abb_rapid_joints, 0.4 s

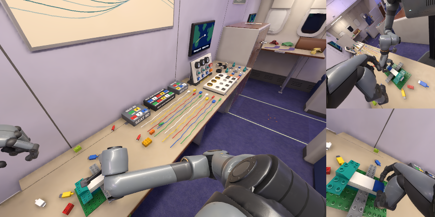R joints 22 35 -54 125 6 -87 72, 477 -44 837, -1 10 -99, 100 -5 -1, 14, tips 18 25 107, 26 66 110, 6 45 65, -13 42 57. L joints 89 78 -73 108 136 -69 -54, 505 131 1061, 0 0 -100, 17 99 0, 26, tips 17 -17 108, 27 -75 109, 6 -44 75, -13 -40 67. Torso joints 620. Base. Head -38 38. Camera 118 -53 1388, 62 -49 -61, -62 -79 0
T_ROB_R: MoveAbsJ [21.7,35.1,-53.9,124.9,6.1,-87.2,72.2], vmax, fine, tool0;
T_ROB_R: g_MoveTo 14.4;
T_ROB_R: Set_thumb [17.5,24.8,107.5];
T_ROB_R: Set_index [25.7,66.4,109.7];
T_ROB_R: Set_middle [5.6,44.9,64.6];
T_ROB_R: Set_ring [-13.5,42.3,57.2];
T_ROB_L: MoveAbsJ [89.3,77.6,-72.7,108.1,135.8,-69.5,-54.1], vmax, fine, tool0;
T_ROB_L: g_MoveTo 25.5;
T_ROB_L: Set_thumb [16.8,-17.4,108.1];
T_ROB_L: Set_index [26.5,-75.1,109.5];
T_ROB_L: Set_middle [5.6,-43.9,74.9];
T_ROB_L: Set_ring [-13.1,-40.3,66.9];
Set_torso [620.4];
Set_base [0.0,0.0,0.0];
Set_head [-38.0,37.9];

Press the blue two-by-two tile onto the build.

T_ROB_R: MoveAbsJ [21.2,35.2,-54.1,124.5,5.8,-86.6,72.2], vmax, fine, tool0;
T_ROB_R: g_MoveTo 0.0;
T_ROB_R: Set_thumb [18.1,28.9,106.0];
T_ROB_R: Set_index [25.2,59.9,107.2];
T_ROB_R: Set_middle [5.6,44.9,63.5];
T_ROB_R: Set_ring [-13.4,42.7,56.4];
T_ROB_L: MoveAbsJ [89.3,77.4,-72.7,107.9,135.8,-69.5,-54.1], vmax, fine, tool0;
T_ROB_L: g_MoveTo 25.8;
T_ROB_L: Set_thumb [16.8,-17.2,108.1];
T_ROB_L: Set_index [26.6,-75.1,109.4];
T_ROB_L: Set_middle [5.6,-43.9,74.5];
T_ROB_L: Set_ring [-13.2,-40.4,66.3];
Set_head [-37.9,37.9];
